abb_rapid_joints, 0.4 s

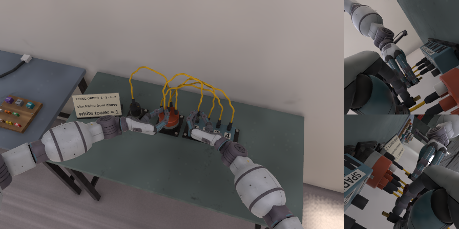R joints 54 42 -65 85 0 22 -34, 809 -82 166, 94 34 0, -34 94 0, 6, tips 20 44 153, 34 72 155, 8 71 154. L joints 54 46 -67 90 -2 25 -32, 766 74 181, 90 -43 0, 43 90 0, 7, tips 21 -45 154, 33 -73 155, 9 -71 155. Torso joints 551. Camera 143 -172 1149, 53 17 -83, 29 -96 -2
T_ROB_R: MoveAbsJ [54.0,42.4,-65.5,84.9,0.1,22.2,-34.5], vmax, fine, tool0;
T_ROB_R: g_MoveTo 6.4;
T_ROB_R: Set_thumb [20.2,44.4,153.0];
T_ROB_R: Set_index [34.4,71.7,154.7];
T_ROB_R: Set_middle [8.1,70.5,154.2];
T_ROB_L: MoveAbsJ [54.3,46.0,-67.3,90.3,-1.9,24.6,-31.6], vmax, fine, tool0;
T_ROB_L: g_MoveTo 6.9;
T_ROB_L: Set_thumb [21.1,-44.6,153.6];
T_ROB_L: Set_index [33.3,-73.3,154.7];
T_ROB_L: Set_middle [8.6,-70.5,155.0];
Set_torso [551.3];

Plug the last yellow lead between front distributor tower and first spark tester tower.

T_ROB_R: MoveAbsJ [54.2,40.6,-65.7,81.5,-0.3,23.8,-34.6], vmax, fine, tool0;
T_ROB_R: g_MoveTo 0.0;
T_ROB_R: Set_thumb [24.2,70.2,143.8];
T_ROB_R: Set_index [31.8,58.4,149.9];
T_ROB_R: Set_middle [8.2,58.9,148.6];
T_ROB_L: MoveAbsJ [54.7,44.7,-67.6,87.8,-2.3,25.7,-31.5], vmax, fine, tool0;
T_ROB_L: g_MoveTo 0.0;
T_ROB_L: Set_thumb [24.4,-71.0,143.8];
T_ROB_L: Set_index [31.4,-61.9,150.6];
T_ROB_L: Set_middle [8.2,-57.5,148.8];
